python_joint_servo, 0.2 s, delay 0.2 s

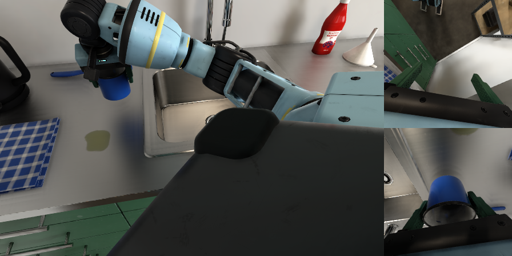R joints 92 41 -50 86 51 -107 69, 615 -352 269, 26 -22 -94, 65 76 1, 85. L joints 4 129 36 106 128 -90 35, 417 345 440, 0 0 -100, 0 100 0, 110. Torso joints 436. Camera 143 -65 607, 39 -56 -73, -82 -57 0
right.servo_j([1.609, 0.710, -0.880, 1.500, 0.883, -1.866, 1.212])
right.gripper.move(0.085)
left.servo_j([0.066, 2.243, 0.634, 1.854, 2.228, -1.568, 0.610])
left.gripper.move(0.110)
torso.move(0.436)

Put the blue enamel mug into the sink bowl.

right.servo_j([1.484, 0.980, -0.799, 1.744, 0.994, -1.859, 1.238])
right.gripper.move(0.075)
left.servo_j([0.061, 2.243, 0.632, 1.857, 2.226, -1.563, 0.611])
torso.move(0.438)
